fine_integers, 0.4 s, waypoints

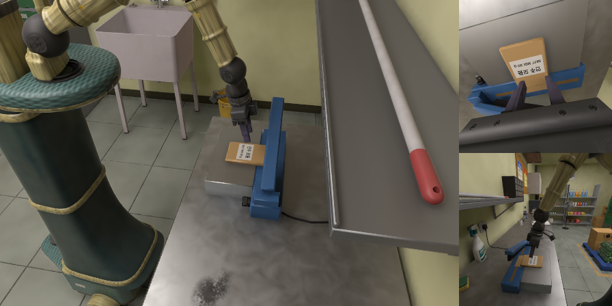R 614 91 139, 22 3 -98, -9 100 1, 39. Camera 779 -738 783, -20 73 -65, 97 26 -1
61414,9101,13851,-1310,29193,287,3903

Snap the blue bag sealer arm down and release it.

61750,12569,20844,-1205,26359,424,3
